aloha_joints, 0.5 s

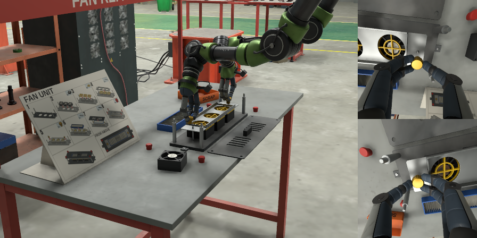R joints -13 23 60 -37 -96 -71, 584 -174 91, 0 1 -100, 11 99 1, 14, tips 0 -17 144, 12 16 146, -12 12 145. L joints -13 24 61 -38 -94 -76, 596 172 106, 0 -1 -100, -1 100 -1, 15, tips 0 17 144, 12 -15 145, -12 -13 145. Torso joints 836. Base. Camera -130 1616 647, 45 -84 -32, -88 -47 -1
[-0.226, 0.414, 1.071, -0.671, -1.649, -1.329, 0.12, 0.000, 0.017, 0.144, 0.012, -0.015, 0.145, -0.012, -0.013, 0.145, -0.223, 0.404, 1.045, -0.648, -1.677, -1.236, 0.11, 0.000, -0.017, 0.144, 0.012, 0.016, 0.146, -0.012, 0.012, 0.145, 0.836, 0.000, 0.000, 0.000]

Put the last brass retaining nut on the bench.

[-0.229, 0.342, 1.174, -0.699, -1.448, -1.621, 0.00, 0.000, -0.003, 0.136, 0.012, 0.004, 0.137, -0.012, 0.001, 0.139, -0.232, 0.303, 1.200, -0.697, -1.445, -1.613, 0.00, 0.000, 0.002, 0.136, 0.012, -0.001, 0.139, -0.012, -0.001, 0.140, 0.836, -0.001, 0.000, -0.001]
